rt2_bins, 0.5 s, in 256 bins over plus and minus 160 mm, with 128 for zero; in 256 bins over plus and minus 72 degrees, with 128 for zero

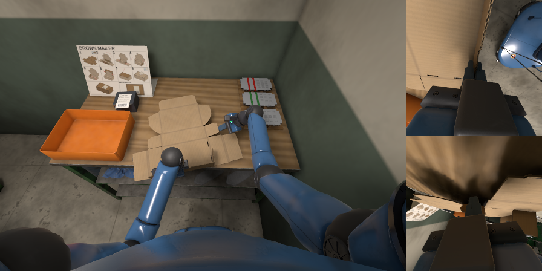R 638 -115 878, 17 66 -73, -87 -25 -43, 0. L 420 88 858, 18 -2 -98, -97 -15 -17, 7. Base. Head -3 56. Camera 98 -4 1626, 56 -3 -83, -5 -100 0

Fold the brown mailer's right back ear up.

0 122 166 139 129 146 123 252 131 128 131 128 135 128 255 128 128 128 128 128
